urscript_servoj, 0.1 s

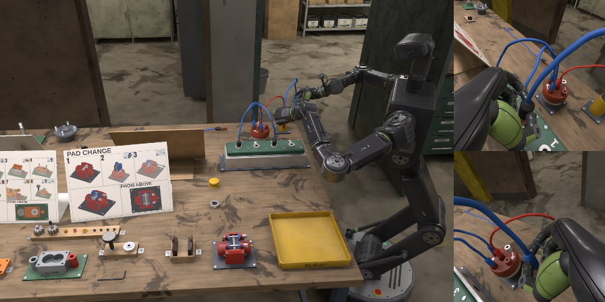R joints 77 47 -81 125 25 -77 142, 540 -110 238, 53 58 -62, 74 -67 -1, 4, tips 17 33 106, 18 60 108, 6 45 63, -10 43 56, -22 42 51. L joints 66 54 -54 115 63 -60 81, 525 121 270, 10 -68 -73, -99 -14 0, 7, tips 18 -31 106, 19 -62 108, 6 -45 62, -10 -43 56, -22 -41 51. Torso joints 467. Base. Camera 124 1629 1106, 35 -76 -55, -91 -42 0
servoj([1.3466, 0.8278, -1.4074, 2.1785, 0.4316, -1.3469, 2.4746]) # right
rq_move(244) # right
set_thumb([0.017, 0.033, 0.106]) # right
set_index([0.018, 0.060, 0.108]) # right
set_middle([0.006, 0.045, 0.063]) # right
set_ring([-0.010, 0.043, 0.056]) # right
set_little([-0.022, 0.042, 0.051]) # right
servoj([1.1536, 0.9379, -0.9441, 2.0082, 1.1047, -1.0419, 1.4163]) # left
rq_move(237) # left
set_thumb([0.018, -0.031, 0.106]) # left
set_index([0.019, -0.062, 0.108]) # left
set_middle([0.006, -0.045, 0.062]) # left
set_ring([-0.010, -0.043, 0.056]) # left
set_little([-0.022, -0.041, 0.051]) # left
set_torso([0.467])
set_base([0.000, 0.000, 0.0000])

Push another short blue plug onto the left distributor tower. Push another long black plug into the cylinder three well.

servoj([1.3134, 0.6835, -1.4253, 2.0830, 0.3381, -1.5029, 2.5744]) # right
rq_move(255) # right
set_thumb([0.018, 0.039, 0.104]) # right
set_index([0.019, 0.053, 0.104]) # right
set_middle([0.006, 0.045, 0.062]) # right
set_ring([-0.010, 0.042, 0.056]) # right
servoj([1.1611, 0.9219, -0.9645, 1.9194, 1.0900, -1.0505, 1.3501]) # left
rq_move(255) # left
set_thumb([0.018, -0.036, 0.104]) # left
set_index([0.019, -0.054, 0.105]) # left
set_middle([0.006, -0.044, 0.063]) # left
set_ring([-0.011, -0.043, 0.056]) # left
set_base([0.000, 0.000, -0.0002])
